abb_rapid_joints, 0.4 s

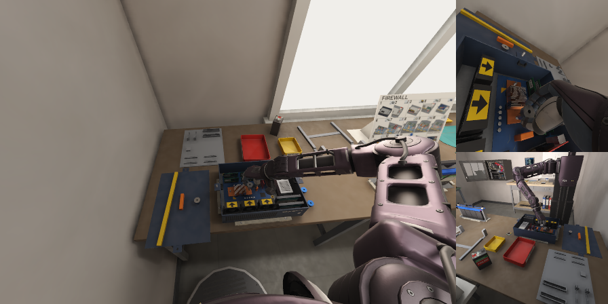R joints 82 58 -123 107 51 -18 28, 446 -183 72, 0 0 -100, 70 71 0, 18, tips 13 24 104, 20 55 105, 5 53 105, -8 36 47, -18 35 43. Torso joints 763. Base. Head -12 48. Camera 128 -19 663, 65 -14 -74, -21 -98 0
MoveAbsJ [82.1,58.3,-123.3,106.6,51.5,-18.3,27.6], vmax, fine, tool0;
g_MoveTo 17.5;
Set_thumb [12.7,23.8,104.2];
Set_index [19.8,54.6,105.3];
Set_middle [5.0,53.3,104.9];
Set_ring [-8.5,36.0,46.7];
Set_little [-18.3,35.0,43.1];
Set_torso [763.1];
Set_base [0.0,0.0,0.0];
Set_head [-12.1,47.9];

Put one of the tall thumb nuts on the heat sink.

MoveAbsJ [80.0,57.6,-122.4,105.1,50.1,-17.6,28.2], vmax, fine, tool0;
g_MoveTo 3.0;
Set_thumb [14.1,38.8,99.4];
Set_index [19.2,46.2,103.3];
Set_middle [4.7,46.8,102.0];
Set_ring [-8.6,35.3,47.1];
Set_little [-18.0,35.0,43.2];
Set_base [0.2,0.1,0.0];
